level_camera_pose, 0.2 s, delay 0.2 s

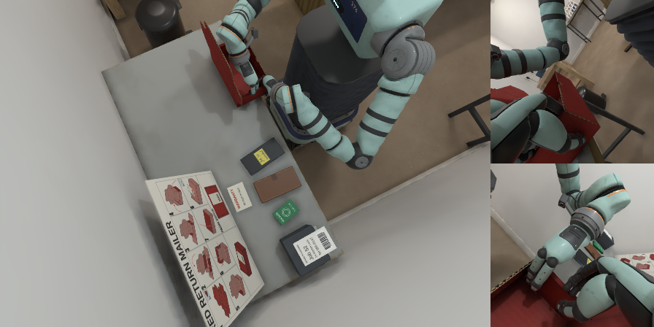R 21 895 430, 1 100 -1, 46 -2 -89, 15, tips 13 25 104, 18 52 106, 4 53 106. L 72 942 436, -22 97 5, 46 15 -88, 8, tips 12 -30 105, 19 -50 107, 3 -51 109. Base. Camera 1772, 0 98 18, 100 0 0
R505724358501600499546498411015t500500500i500500500m500500500 L518736359478597505546515412008t500500500i500500500m500500500 B500500500

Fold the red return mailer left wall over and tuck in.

R505727358500600500546500411021i501508501m499504501 L518736359478597505546515412033t501514500i500485497m501487497
